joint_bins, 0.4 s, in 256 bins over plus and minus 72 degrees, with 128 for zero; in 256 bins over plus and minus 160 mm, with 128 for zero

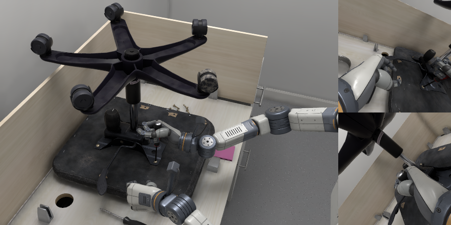R joints 60 20 -74 66 141 40 13, 700 -49 203, 76 65 2, 65 -76 2, 0, tips 15 68 107, 22 47 68, 4 41 67, -7 34 58, -18 34 57. L joints 44 26 -34 77 46 -42 63, 638 79 138, 28 -77 -57, -94 -35 0, 15, tips 15 -26 125, 15 -68 125, 7 -43 74, -10 -40 66, -21 -39 59. Torso joints 501. Camera 344 779 1033, 23 -74 -63, -95 -32 3

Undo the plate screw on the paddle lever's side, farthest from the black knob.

127 124 130 126 131 137 123 0 128 128 128 128 128 128 130 128 127 125 129 132 128 128 128 128 128 128 128 128 128 128 39 128 128 128 128 128 128 128 128 128 128 128 128 128 128 128 128
